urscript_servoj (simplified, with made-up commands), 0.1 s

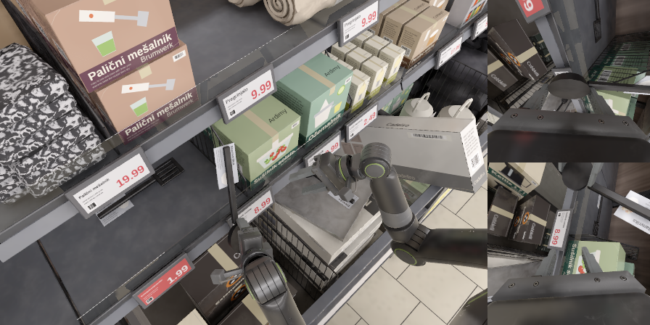R joints 32 0 117 27 -100 83, 581 -82 1231, 59 51 -62, 57 29 77, 50. L joints 26 -5 122 8 -98 -109, 578 124 1202, 71 -28 -65, 54 -38 75, 78. Torso joints 915. Camera 271 322 2039, 47 -34 -81, -65 -76 -6
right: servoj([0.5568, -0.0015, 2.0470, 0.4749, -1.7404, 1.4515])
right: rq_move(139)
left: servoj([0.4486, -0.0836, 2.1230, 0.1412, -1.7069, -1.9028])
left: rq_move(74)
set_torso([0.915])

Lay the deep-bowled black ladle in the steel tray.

right: servoj([0.6349, -0.0446, 2.0316, 0.4841, -1.7932, 1.3384])
left: servoj([0.4747, -0.0757, 2.1240, 0.1484, -1.7361, -2.0710])
left: rq_move(97)
